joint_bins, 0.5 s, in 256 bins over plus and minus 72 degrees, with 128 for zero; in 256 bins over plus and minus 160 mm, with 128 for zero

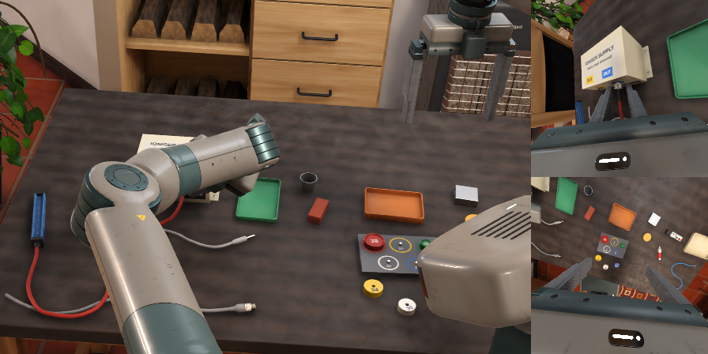R joints 120 24 -105 67 -64 98 -139, 700 -173 314, 0 0 -100, 0 -100 0, 128. L joints 94 19 -110 69 53 -74 43, 880 241 58, 58 40 -71, -14 -81 -57, 31. Torso joints 595. Camera -367 334 1015, 79 -16 -60, -16 -99 5

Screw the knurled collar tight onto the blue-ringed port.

128 128 128 128 128 128 128 255 115 147 160 115 181 155 97 62 129
